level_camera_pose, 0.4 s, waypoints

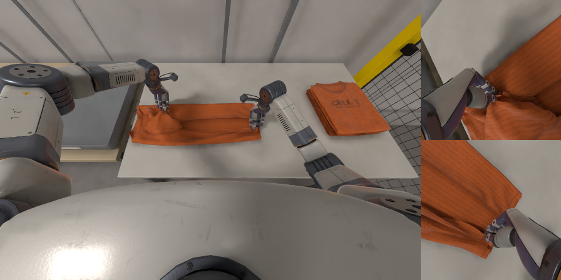R 217 607 384, 0 85 -52, 1 52 85, 0, tips 16 41 125, 23 52 126, 3 48 124, -13 47 121, -28 48 109. L -238 597 491, 0 85 -52, 1 -52 -85, 0, tips 14 -40 125, 21 -50 126, 5 -49 127, -13 -47 122, -28 -49 109. Base. Head 0 63. Camera 1457, 0 89 45, 100 0 0
R554652346500585448501552585000t500500500i500500500m500500500r500500500l500500500 L440649373500585448501448415000t500500500i500500500m500500500r500500500l500500500 B500500500 E500500

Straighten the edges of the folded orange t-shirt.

R555652348500586448501552586000t504536481i496477489m502493496 L440650375t506464481i498522490m500512493 E500499
